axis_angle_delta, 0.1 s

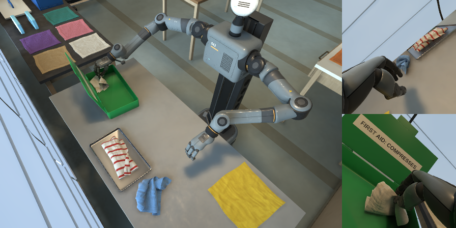R 676 -546 83, 43 -5 -90, 90 -11 43, 0, tips 17 36 123, 24 50 125, 6 48 125, -13 47 121. L 600 291 143, 18 -1 -98, -98 3 -18, 26, tips 17 -26 124, 25 -69 124, 6 -68 124, -14 -68 121. Base. Camera 1023 589 1106, -40 -45 -80, -77 64 3

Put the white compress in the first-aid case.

right position: -0.4 0.1 -0.4; rotation: 0.15 0.99 0.03 0.5; gripper: 0.1; thumb: 0.6 3.6 -1.9; index: -0.2 -2.1 -1.1; middle: 0.0 -1.2 -0.7; ring: 0.0 0.0 0.0
left position: 0.0 0.0 0.0; gripper: 2.7; thumb: 0.0 0.0 0.0; index: 0.0 0.0 0.0; ring: 0.0 -0.1 0.0
base: 0.0 0.0 0.0
